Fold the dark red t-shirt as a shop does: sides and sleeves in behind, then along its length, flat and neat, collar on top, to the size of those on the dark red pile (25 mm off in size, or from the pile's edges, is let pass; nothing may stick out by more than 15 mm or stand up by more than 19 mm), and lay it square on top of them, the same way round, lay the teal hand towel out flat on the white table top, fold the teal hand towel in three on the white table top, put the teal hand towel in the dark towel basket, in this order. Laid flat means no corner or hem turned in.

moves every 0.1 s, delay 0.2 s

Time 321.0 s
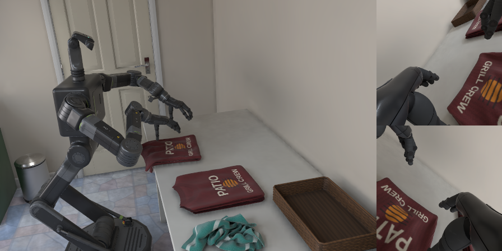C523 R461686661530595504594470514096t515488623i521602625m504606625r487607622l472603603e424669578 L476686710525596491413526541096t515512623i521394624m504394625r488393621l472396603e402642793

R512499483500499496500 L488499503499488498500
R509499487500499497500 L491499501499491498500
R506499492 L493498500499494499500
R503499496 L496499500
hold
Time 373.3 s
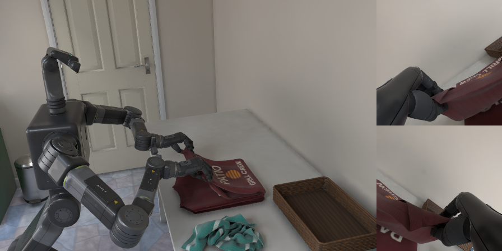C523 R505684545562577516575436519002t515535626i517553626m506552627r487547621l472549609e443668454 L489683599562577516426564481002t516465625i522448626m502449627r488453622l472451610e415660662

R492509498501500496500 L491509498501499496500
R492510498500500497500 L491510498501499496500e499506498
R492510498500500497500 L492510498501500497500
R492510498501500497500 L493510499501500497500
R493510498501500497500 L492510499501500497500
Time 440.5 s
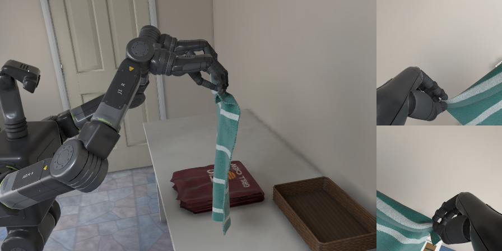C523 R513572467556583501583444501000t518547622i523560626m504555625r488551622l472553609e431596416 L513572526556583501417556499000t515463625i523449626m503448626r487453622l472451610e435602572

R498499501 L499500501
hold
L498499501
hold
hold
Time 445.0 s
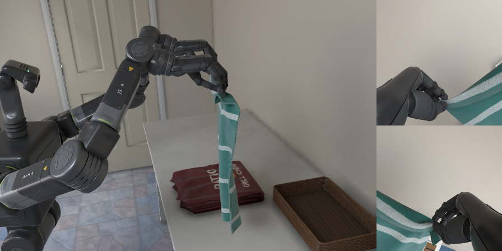C523 R513573467556583501583444501000t517547622i523560626m504555625r488551622l472553609e431596415 L513573526556583501417556499000t515463625i523449626m503448626r487453622l472451610e435602572

hold
hold
hold
hold
hold
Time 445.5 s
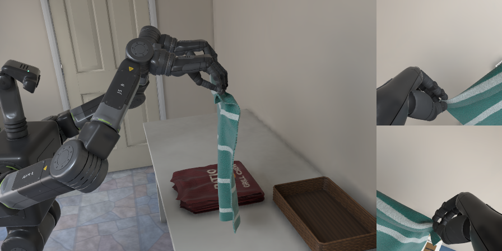C523 R513573467556583501583444501000t518547622i523560626m504555625r488551622l472553609e431596415 L513573526556583501417556499000t515463625i523449626m503448626r487453622l472451610e435602572

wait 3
B501503500
B502508501
B504514502
B506520503
B507526504
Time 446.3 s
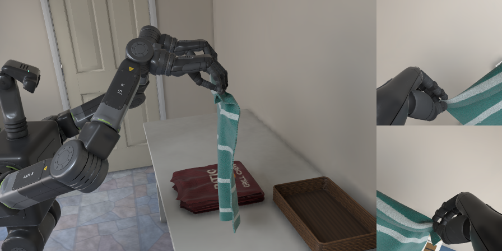C523 R513573467556583501583444501000t517547622i523560626m504555625r488551622l472553609e431596417 L513573526556583501417556499000t515463625i523449626m503448626r487453622l472451610e435602574

B508531504
B510535505
B511540506
B512545507
B514549507
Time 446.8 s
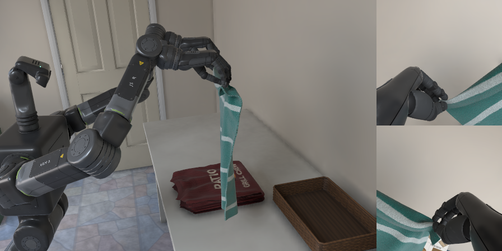C523 R518573487556583502583444503000t518547622i523560626m504555625r488551622l472553609e437596437 L517573546556583502417556497000t515463625i523449626m503448626r487453622l472451610e439602594

B515553507
B515556508
B516560508
B517563509
B518565509
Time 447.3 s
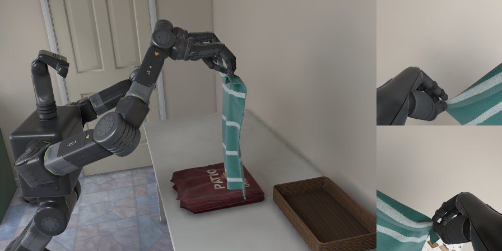C523 R526573520556583503583444505000t518547622i523560626m504555625r488551622l472553609e447596469 L523573579556583504417556495000t515463625i523449626m503448626r487453622l472451610e443602625

L499499502 B518566510
B519568510
B519569510
B519571510
B519571510
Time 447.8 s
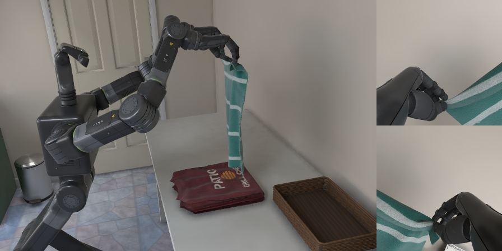C523 R533573557556583505582444508000t518547622i523560626m504555625r488551622l472553609e455596499 L528573616556583505417556493000t515463625i523449626m503448626r487453622l472451610e447602656

B519571510
B519569510
B519568510
B519568509
B518565509
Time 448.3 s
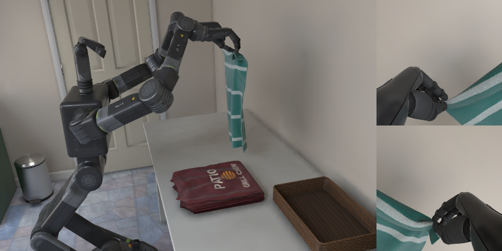C523 R540573602556583507582444511000t518547622i523560626m504555625r488551622l472553609e464596541 L533573661556583507418556489000t515463625i523449626m503448626r487453622l472451610e451602697

B517563509
B516559509
B515556508
B514552507
L498498496500500500500 B514549507
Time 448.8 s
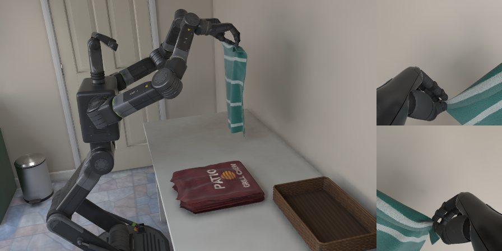C523 R546573643555583509582444514000t518547622i523560626m504555625r488551622l472553609e471596579 L536573701555583509418556487000t514463625i523449626m503448626r487453622l472451610e453602735

L499499498 B512545506
B511540506
B509535505
B508529504
B507524503
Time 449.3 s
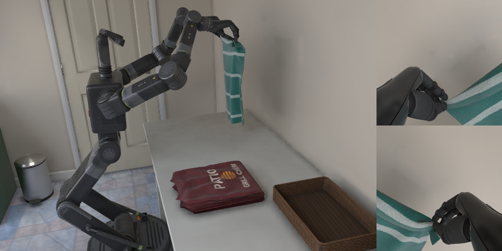C523 R548573673555583510581444516000t518547622i523560626m504555625r488551622l472553609e476596607 L538573731555583510418556484000t514463625i523449626m503448626r487453622l472451610e453602763

B506519503
B504514502
L499499499 B502508501
hold
hold
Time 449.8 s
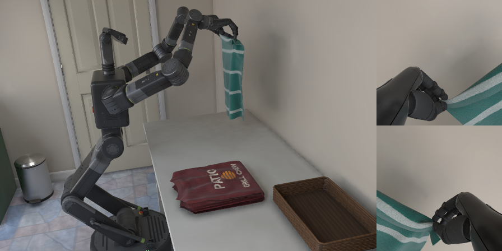C523 R550573687555583511581444517000t518547622i523560626m504555625r488551622l472553609e478596621 L538573745555583511419556484000t514463625i523449626m503448626r487453622l472451610e453602776

hold
hold
hold
hold
hold
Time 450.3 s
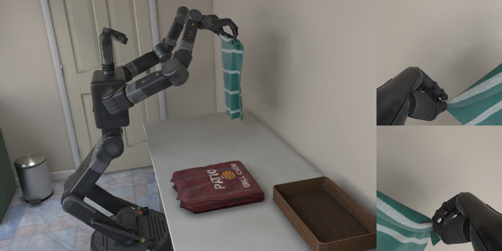C523 R549573687555583511581444517000t518547622i523560626m504555625r488551622l472553609e478596622 L538573745555583511419556484000t514463625i523449626m503448626r487453622l472451610e453602777

hold
hold
hold
hold
hold
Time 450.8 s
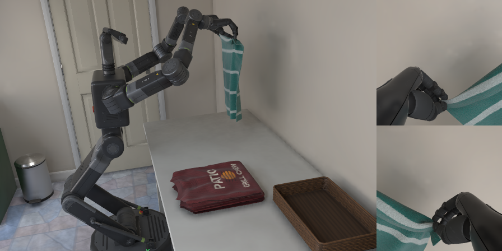C523 R550573688555583511581444517000t518547622i523560626m504555625r488551622l472553609e478596622 L538573746555583511419556484000t514463625i523449626m503448626r487453622l472451610e453602777

R502500501 L502500501
R505501501 L505501501
R509503502 L509503501
R513505502 L513504502
R516507502 L516506503
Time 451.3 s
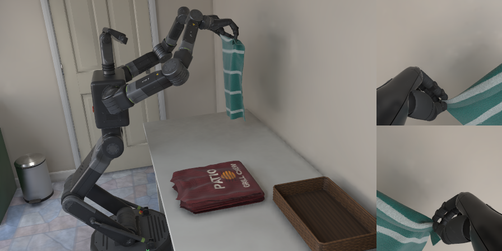C523 R551573688555583511581444517000t518547622i523560626m504555625r488551622l472553609e478596623 L540573746555583511419556483000t514463625i523449626m503448626r487453622l472451610e454602776

R517508502 L517508503
R516508503500501500500 L517509503
R516508503 L517509503500501500500
R516509503 L516509503
R516510502 L515509503
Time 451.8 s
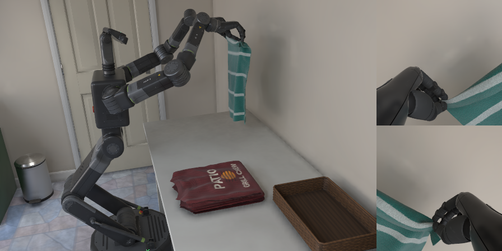C523 R559577689555583510581444516000t518547622i523560626m504555625r488551622l472553609e480598626 L548577747555583511419556484000t514463625i523449626m503448626r487453622l472451610e455604773

R515510502 L515510503
R514510503 L515511502
R514511503 L514512502500500500500
R514512502500501501500 L514512503
R513513502 L513513503500500501500
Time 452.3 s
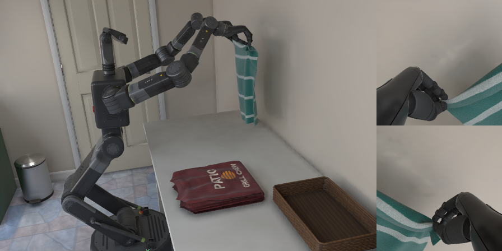C523 R568583691555583510582444516000t518547622i523560626m504555625r488551622l472553609e481601631 L557583749554583511418555484000t514463625i523449626m503448626r487453622l472451610e457606770

R513514503500500501500 L513514503
R513515502 L512514502
R512514502 L512514502500500501500
R510513501500500500500 L510514502
R508512501500500501500 L508512502
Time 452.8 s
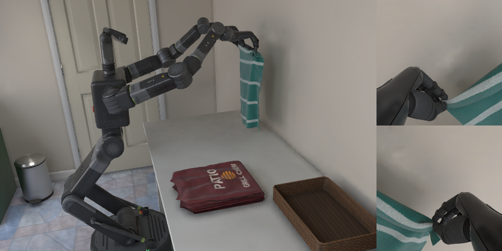C523 R576591693553584510583446516000t518547622i523560626m504555625r488551622l472553609e482604636 L565591751553584511418554484000t514463625i523449626m503448626r487453622l472451610e459608767

R505509501 L505509501
R503505501 L503506501
R500502500 L501502500500500500500
R499500500 L499500500
hold
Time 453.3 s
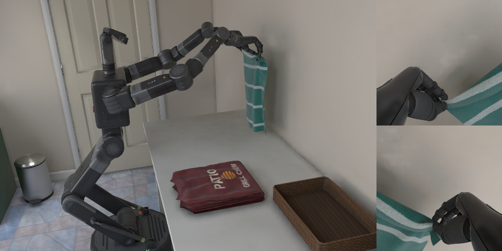C523 R581597693552585510583447516000t518547622i523560626m504555625r488551622l472553609e483606638 L570597751552585510417553484000t514463625i523449626m503448626r487453622l472451610e460610765

hold
hold
hold
hold
hold
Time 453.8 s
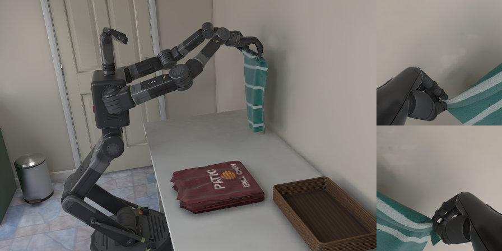C523 R581597694552585510583447516000t518547622i523560626m504555625r488551622l472553609e483607639 L570597751552585510417553484000t514463625i523449626m503448626r487453622l472451610e460610764

hold
hold
hold
hold
hold
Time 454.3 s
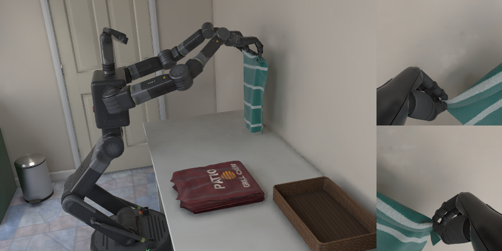C523 R581597694552585510583447516000t518547622i523560626m504555625r488551622l472553609e483607639 L570597751552585510417553484000t514463625i523449626m503448626r487453622l472451610e460610764

hold
hold
hold
hold
hold
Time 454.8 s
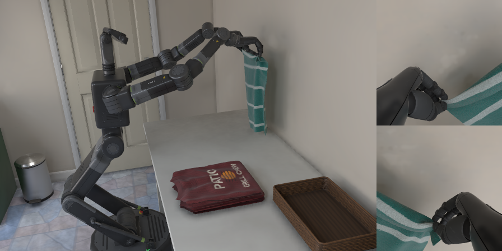C523 R581597694552585510583447516000t518547622i523560626m504555625r488551622l472553609e483607639 L570597751552585510417553484000t514463625i523449626m503448626r487453622l472451610e460610764

hold
hold
hold
hold
hold
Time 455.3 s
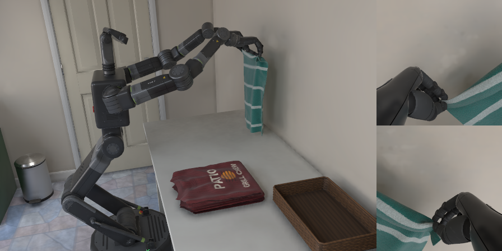C523 R581597694552585510583447516000t518547622i523560626m504555625r488551622l472553609e483607639 L570597751552585510417553484000t514463625i523449626m503448626r487453622l472451610e460610764

hold
hold
hold
hold
hold
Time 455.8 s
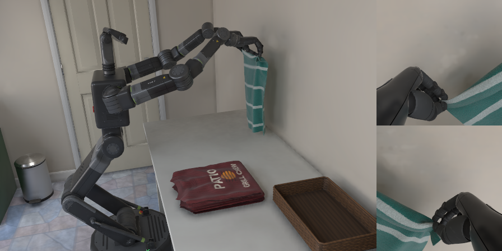C523 R581597694552585510583447516000t518547622i523560626m504555625r488551622l472553609e483607639 L570597751552585510417553484000t514463625i523449626m503448626r487453622l472451610e460610764

hold
hold
hold
hold
hold
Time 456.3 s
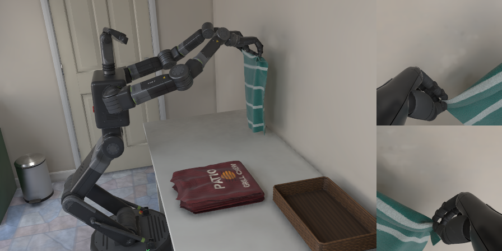C523 R581597694552585510583447516000t518547622i523560626m504555625r488551622l472553609e483607639 L570597751552585510417553484000t514463625i523449626m503448626r487453622l472451610e460610764

hold
hold
hold
R497502500 L497502500
R495506500500500501500e500502495 L495506500499500501500
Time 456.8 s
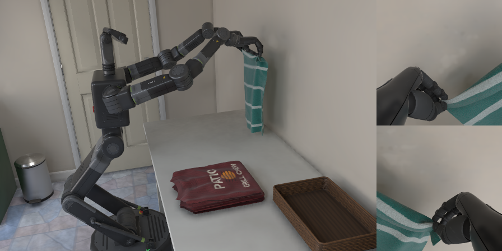C523 R581597694552585510583447516000t518547622i523560626m504555625r488551622l472553609e483607639 L570597751552585510417553484000t514463625i523449626m503448626r487453622l472451610e460610764

R493511499 L492511500
R491514499499500502500 L490514500499500502500e499511513
R488518498 L488518499
R486519499500500502500 L487519499500500503500
R485519497500500503500 L485520498499500504500
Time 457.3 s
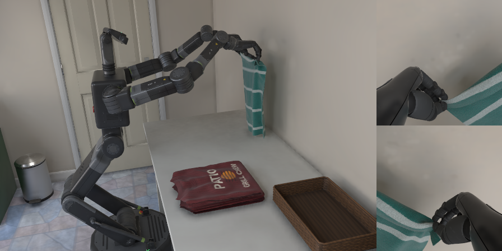C523 R579603693550586509584449516000t518547622i523560626m504555625r488551622l472553609e484609635 L567603751550586509416551484000t514463625i523449626m503448626r487453622l472451610e460614768

R484517497499499504500 L484518497499500504500
R482517497499499504500 L482518497499500504500
R481517497499500504500 L481516497500500504500
R481516497500500504500 L481516498499500504500
R481516497500500504500 L481516497499500504500
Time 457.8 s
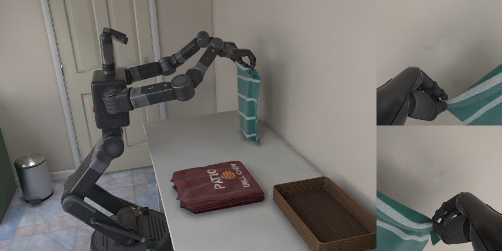C523 R571613692546589509587453517000t518547622i523560626m504555625r488551622l472553609e485615626 L560614750545589508413546483000t514463625i523449626m503448626r487453622l472451610e459623776

R481516497499500504500 L481516497499500504500
R481517497499500505500 L481516497500500504500
R481516497499500505500e498504490 L481516497499500505500
R482516497499500504500 L482517497499500505500
R482516497499500504500 L482516497499500504500
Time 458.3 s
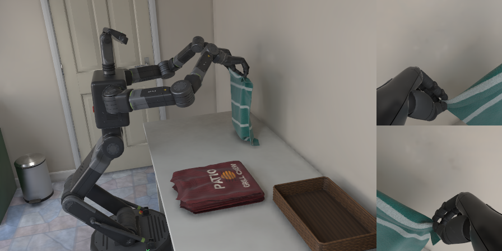C523 R560624690538592507590461517000t518547622i523560626m504555625r488551622l472553609e484621618 L549624748538592507410539482000t514463625i523449626m503449626r487453622l472451610e456630782

R481517497500500505500 L481518497500500504500
R481515497500500504500 L481516497500501504500
R481516497499500504500 L481516497499501505500e495507509
R482516497499500504500 L481515497499500505500
R482516498499500505500 L481515497499500504500
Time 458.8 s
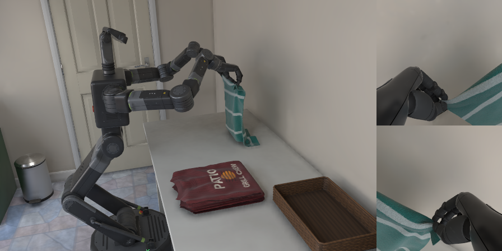C523 R552632688533594506593467517000t518547622i523560626m504555625r488551622l472553609e483624614 L541632746532594506407533482000t514463625i523449626m503449626r487453622l472451610e454635786

R481515497499500504500e497504491 L482516497499500504500
R481515497499500504500 L482516497499500504500
R481516497499499504500 L481516497500500505500
R481516497500500505500 L481515497500500504500
R481516497500500504500 L481516497500500504500
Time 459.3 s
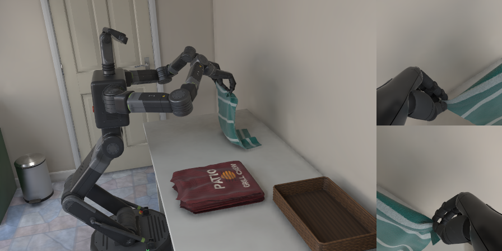C523 R541642686525597504595475518000t518547622i523560626m504555625r488551622l472553609e482628608 L530642744525597504405525482000t514463625i523449626m503449626r487453622l472451610e450641790

R481515497499500503500 L481516497499500503500
R481517497499500503500 L480516497499500503500
R481516497500500503500 L481515497500500503500
R481515497500500503500 L481516497500500503500
R481515497499500503500 L481516497500500503500
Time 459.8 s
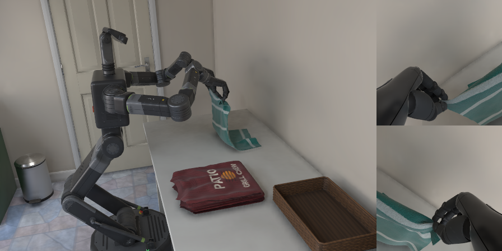C523 R532650684519598504596480518000t518547622i523560626m504555625r488551622l472553609e480632605 L521650742520598503404520481000t514463625i523449626m503449625r487453622l472451610e448645792

R481516497499500503500 L481516497499500503500
R480516497e496505493 L481516497499500503500
R480516497500500502500e496504492 L481516497499500503500
R481515497499500503500 L480515497500500503500e494506506
R481516497499500504500 L480516497500500503500
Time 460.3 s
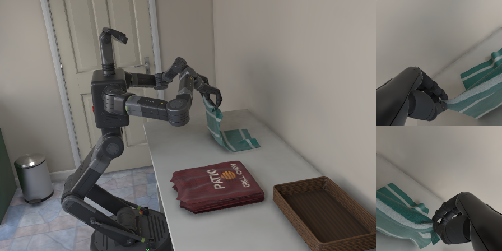C523 R523659683516599503597484518000t518547622i523560626m504555625r488551622l472553609e478635601 L512659740515599502403515481000t514463625i523449626m503449625r487453622l472451610e444651795

R481515497500500503500 L481515497500500503500
R480516497500500503500 L481516497500500503500
R481515497499500503500 L481515497499500503500
R483514497 L482514497499500503500
R484512498500499502500 L484512498
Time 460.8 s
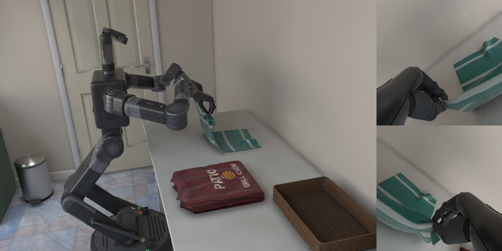C523 R513668681510599502598490518000t517547622i523560626m504555625r488551622l472553609e476639598 L502668738510599502402510481000t514463625i523449626m503449625r487453622l472451610e441655797

R488509498500499502500 L488508498500500502500
R492505499 L491505499
R495502499 L495502499
hold
R499499500
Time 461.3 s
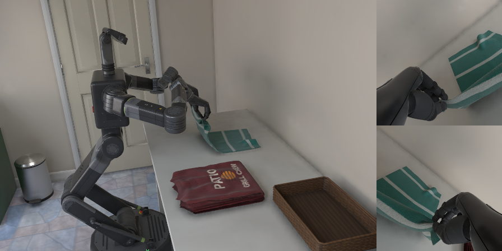C523 R507673680507600502598493519000t517547622i523560626m504555625r488551622l472553609e475642596 L495673737507600501402507481000t514462625i523449626m503449626r487453622l472451610e438659798

hold
L499499500
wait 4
L500499500
R500499500 B499500500
R501499501 L501499501 B498500500
